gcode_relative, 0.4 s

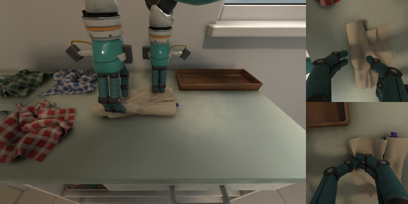R 518 -18 821, 1 0 -100, -100 1 -1, 0, tips 0 -4 141, 12 6 144, -12 6 144. L 420 82 853, -1 0 -100, 99 -11 -1, 43, tips 0 31 145, 12 -30 147, -12 -30 147. Base. Head 0 42. Camera 192 0 1049, 74 0 -67, 0 -100 0

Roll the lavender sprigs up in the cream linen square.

T2 G91 G1 X21.1 Y15.1 Z-0.2 A0.0 B0.0 C-11.5 S37.2
T2 M100 (thumb) 0.0 -2.2 0.0
T2 M100 (index) 0.0 1.3 0.0
T2 M100 (middle) 0.0 1.4 0.0
